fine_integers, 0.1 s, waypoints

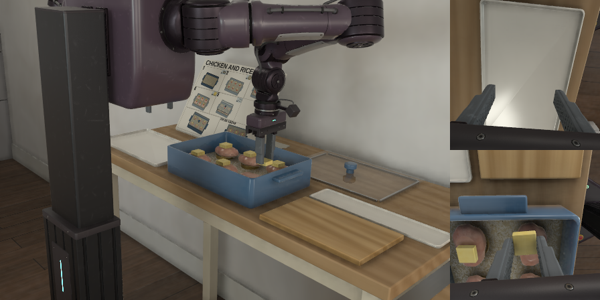R 343 -152 117, 0 0 -100, -100 -7 0, 29. L 374 351 153, 0 0 -100, -100 1 0, 76. Base. Camera -621 -1003 560, 66 68 -31, 73 -69 2
34291,-15171,11749,22927,-21450,33,2924,37376,35103,15297,22104,-22311,8,7595,0,0,0

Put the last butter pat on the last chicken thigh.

33155,-11557,9473,22866,-21544,-34,2626,37395,35183,15232,22163,-22256,45,7595,-29,23,0
